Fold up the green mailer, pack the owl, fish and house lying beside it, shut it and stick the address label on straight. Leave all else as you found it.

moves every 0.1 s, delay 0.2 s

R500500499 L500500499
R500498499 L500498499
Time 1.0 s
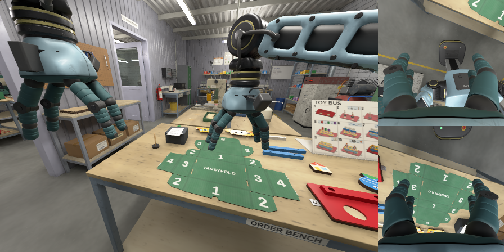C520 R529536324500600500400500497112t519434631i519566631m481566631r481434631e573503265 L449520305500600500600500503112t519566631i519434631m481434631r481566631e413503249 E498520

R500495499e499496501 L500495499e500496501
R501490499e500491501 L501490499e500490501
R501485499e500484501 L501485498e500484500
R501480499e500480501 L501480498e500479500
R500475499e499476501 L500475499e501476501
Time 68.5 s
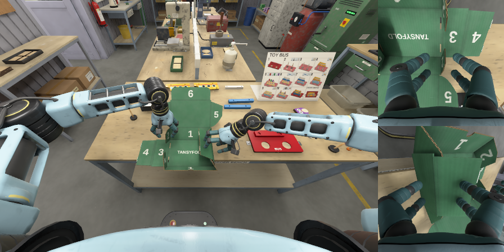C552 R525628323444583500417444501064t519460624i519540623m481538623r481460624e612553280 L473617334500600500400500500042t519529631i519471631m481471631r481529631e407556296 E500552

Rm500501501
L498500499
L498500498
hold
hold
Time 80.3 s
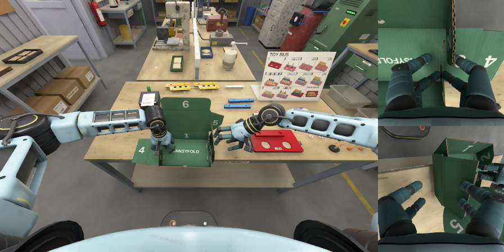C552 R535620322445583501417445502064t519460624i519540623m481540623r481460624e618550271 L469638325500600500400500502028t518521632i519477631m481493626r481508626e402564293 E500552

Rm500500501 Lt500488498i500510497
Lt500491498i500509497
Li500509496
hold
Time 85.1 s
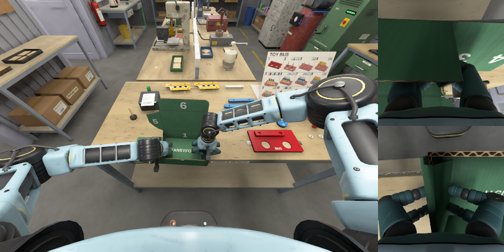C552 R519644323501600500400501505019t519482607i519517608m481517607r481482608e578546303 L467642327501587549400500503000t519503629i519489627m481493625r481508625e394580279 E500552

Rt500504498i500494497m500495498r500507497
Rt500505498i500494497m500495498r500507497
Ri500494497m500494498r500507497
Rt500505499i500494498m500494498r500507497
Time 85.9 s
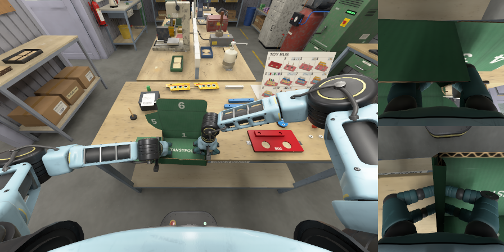C552 R519645323501600500400501505005t519489606i519510606m481509606r481489607e579546303 L467642327501587549400500503000t519503629i519489626m481493625r481508625e394580279 E500552

R498499499500500501500t500505497i500493495m500493496r500509494 L501504498499500500500t499506501
R498499499500500500500i500492495m500493495r500510494 Lt499506501
R500499499500500498500t500506496i500492494m500492494r500510493 L500504497499499500500t499501500i500505498
R502500499500500496500i500491494r500511492 Lt500496499i500502499
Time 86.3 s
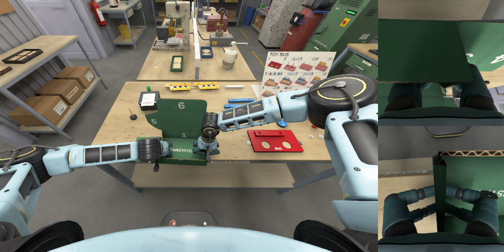C552 R519644323500600500400500505004t519489607i519509607m481509607r481489607e579546303 L467642327501587549400500503000t518509631i519493625m481493625r481508625e394580279 E500552

R503500499500500496500 Lt501490498
R504499499500500496500t500507495i500490492m500490492r500511491
R503498499500500496500
R503498500500500499500i500489492r500512491 Lt501497498i500506498
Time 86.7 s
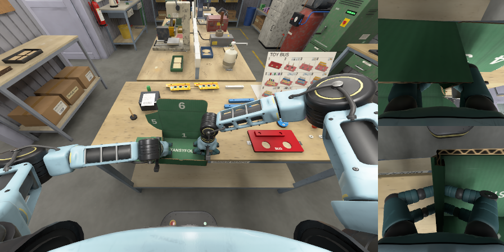C552 R520645323504600500400504505003t519490606i519509607m481509606r481490607e578546303 L467642327501587549400500502000t518507631i519492625m481493625r481507625e395580279 E500552

R503501501500500504500m500489492r500513490 Lt501496497i500507497
R503501501500500510500t500508494i500488491m500489491r500513489 Lt501496495i500508496
R502500500501500515500 Lt501494495
R501498499501500519500t500508493i500487490m500487490r500514488 Lt501492495i500508496
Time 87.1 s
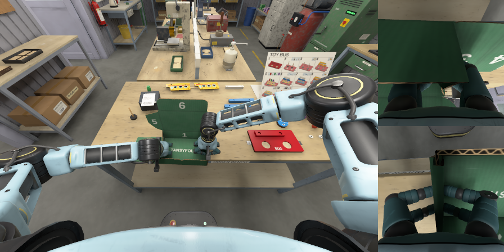C552 R521645324503600500400503505003t519490606i519509606m481509606r481490607e578546303 L467642327501587549400500502000t519507630i519492625m481493625r481507625e395580279 E500552

R500498499501500521500 Lt500490496
R500498499501500517500t500509494i500486488m500486488
R500499499501500511500i500485487m500485486r500514488
hold
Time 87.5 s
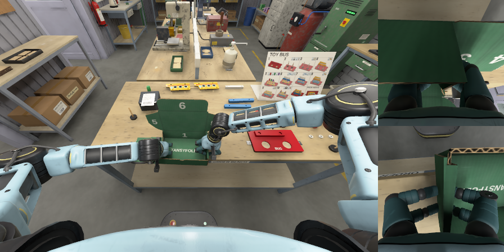C552 R520644324482598501402482505003t519490605i519510608m481510608r481491606e588548299 L467642327501587549400500502000t519507629i519493625m481493625r481507625e394580279 E500552

Ri500484485m500484484
hold
hold
R500501500500500494500t500506497i500487488m500487488r500511492
R501502500499500487500t500504498i500490491m500490491r500507495
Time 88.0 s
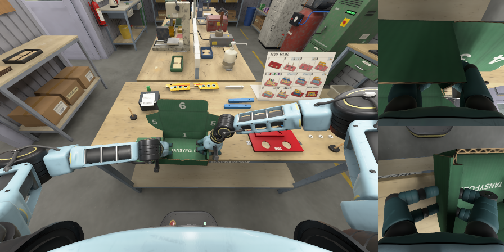C552 R520644324476597501403476505003t519491605i519510608m481510608r481491606e592550297 L467642327501587549400500502000t519506629i519492625m481493625r481507625e394580279 E500552

R501504500499500483500t500502500i500493493m500492493r500505497
R501505499499500483500t500501500i500495495m500494494r500504498
R500507499500500488500t500501500i500496497m500496496r500503499
R500511499500500492500t500501500i500497498m500497497r500502499
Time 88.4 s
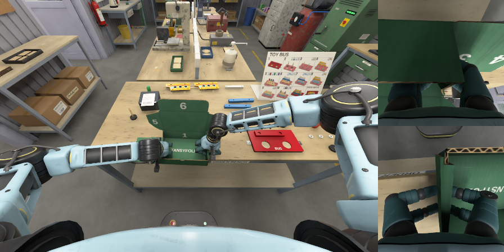C552 R520645324493600500400493505004t519489607i519510607m481510607r481490606e584548301 L467642327501587549400500502000t519506629i519492625m481493625r481507625e394580280 E500552

R500514499t500501501i500498499m500498499r500502500
R500516499t500501500r500502500
R500516499i500499500m500499501e500514501
R500513499e503515499
